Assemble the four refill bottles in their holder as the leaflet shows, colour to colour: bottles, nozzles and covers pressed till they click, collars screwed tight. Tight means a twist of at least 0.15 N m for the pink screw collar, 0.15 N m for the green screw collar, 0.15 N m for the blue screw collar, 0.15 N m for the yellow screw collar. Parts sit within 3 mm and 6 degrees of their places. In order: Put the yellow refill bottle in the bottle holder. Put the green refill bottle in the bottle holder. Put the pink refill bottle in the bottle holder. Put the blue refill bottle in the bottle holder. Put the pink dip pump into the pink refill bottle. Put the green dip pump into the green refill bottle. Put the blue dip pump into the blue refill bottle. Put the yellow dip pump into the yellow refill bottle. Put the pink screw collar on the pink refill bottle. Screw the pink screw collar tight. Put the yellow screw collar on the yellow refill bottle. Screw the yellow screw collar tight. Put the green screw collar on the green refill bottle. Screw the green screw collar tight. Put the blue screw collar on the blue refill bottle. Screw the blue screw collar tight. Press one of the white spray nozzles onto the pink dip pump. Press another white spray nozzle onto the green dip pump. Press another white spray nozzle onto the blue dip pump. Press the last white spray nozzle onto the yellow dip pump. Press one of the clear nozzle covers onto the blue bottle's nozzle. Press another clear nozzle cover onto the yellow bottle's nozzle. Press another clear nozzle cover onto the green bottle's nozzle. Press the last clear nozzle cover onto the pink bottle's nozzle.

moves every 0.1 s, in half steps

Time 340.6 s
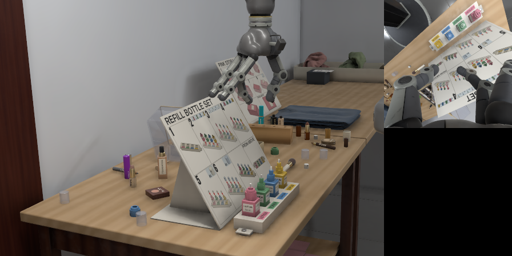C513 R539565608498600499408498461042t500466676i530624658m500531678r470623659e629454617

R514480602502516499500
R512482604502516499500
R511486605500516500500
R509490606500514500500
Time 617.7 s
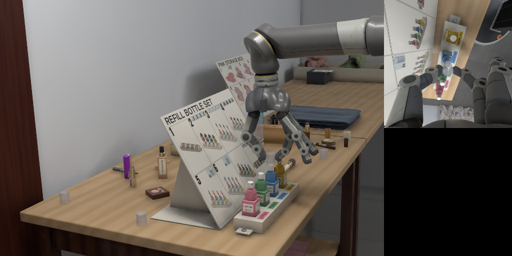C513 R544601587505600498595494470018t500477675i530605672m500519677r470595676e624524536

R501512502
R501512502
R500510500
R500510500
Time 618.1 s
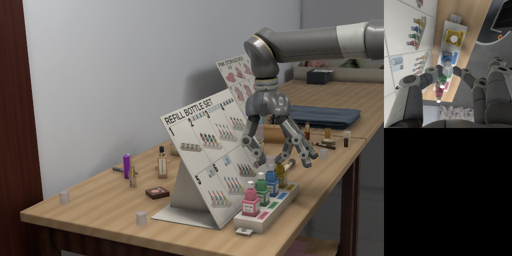C513 R544603588505600498595494470018t500477675i530605672m500519677r470594676e624526536

R500512500
R500512500
R501510502
R501510502
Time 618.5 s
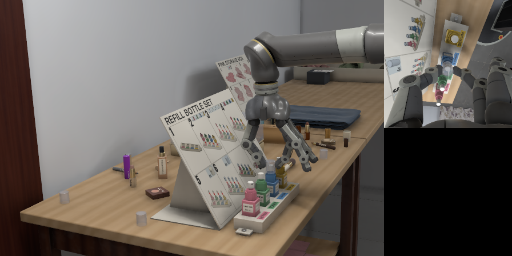C513 R544606588505600498595494470018t500477675i530605672m500519677r470595676e623528536

R500512500
R500512500502500499500
R500514500
R500518500
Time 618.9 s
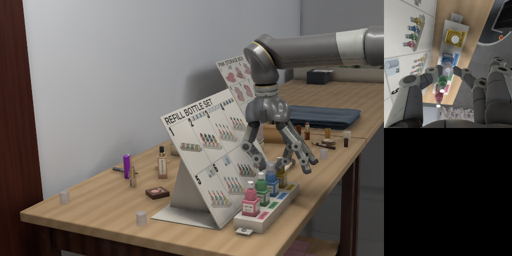C513 R544607588505600499595494470018t500478674i530605672m500519677r470595676e623529536

R501522502
R501526502
R500528500
hold
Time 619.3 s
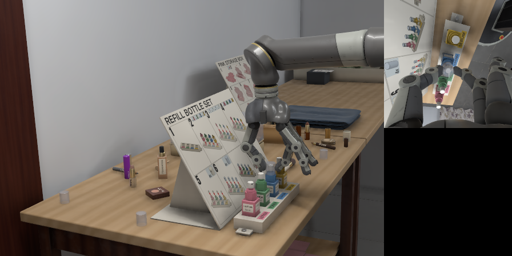C513 R544608588505600499595495470018t500479674i530605672m500520677r470595676e623530536

hold
Rt500528487m500455474
R502512499t500514495i500501499m500476491
R502504499t500499500i500501500m500499500
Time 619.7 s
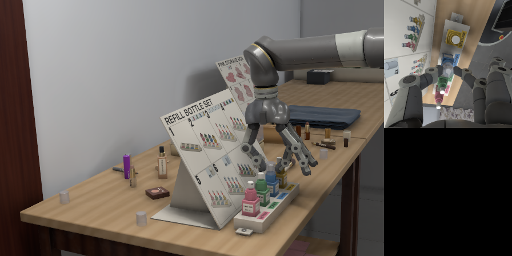C513 R544608588506600499595494469019t500478674i530604673m500520677r470595676e623530536

R500502500t500499500i500501500m500501500
Rt500498500m500502500
Rt500497500m500503500
Rt500492501i500506496m500508500r500510495
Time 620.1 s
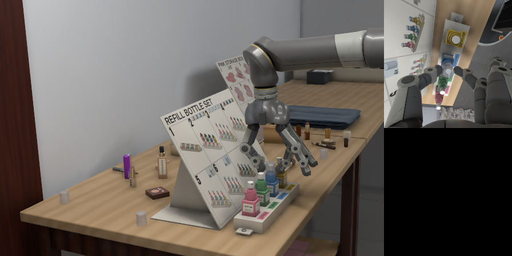C513 R544608588506600499595494470026t500475674i530605672m500524678r470595676e623530536

Rt500489501i500508495m500508500r500517491
Rt500493501i500513490r500517490
R501496502t500497501i500508494r500516489
R501476502i500507495r500514490
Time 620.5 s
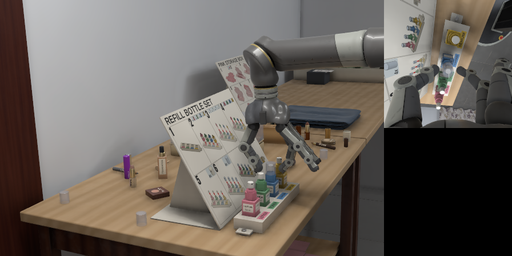C513 R544607588506600499595494470041t500467675i530613667m500531678r470616664e623529536

R503454503500496500500i500512490r500511492e505474503
R510454515500478500500i500509492r500506495
R521464535500460500500i500506494
R535478562500448500500i500503497
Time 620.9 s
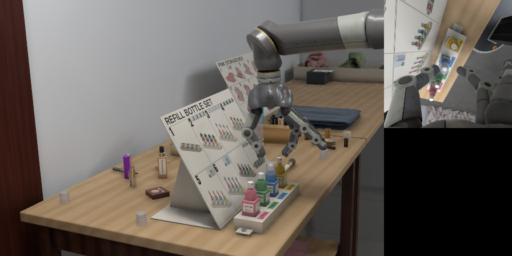C513 R547598593505600500599495491041t500467676i530623658m500531678r470624658e624520537

R546490578500444500500
R553496586500446500500
R551498587500448500500
R553502589502450499500
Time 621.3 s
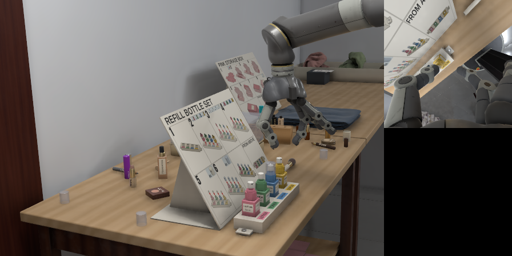C513 R559597613505600501594495533041t500467676i530625657m500531678r470624657e624506544

R553504589502452499500
R551504587502454499500
R553506589503456500500
R553508589503456500500e480458548
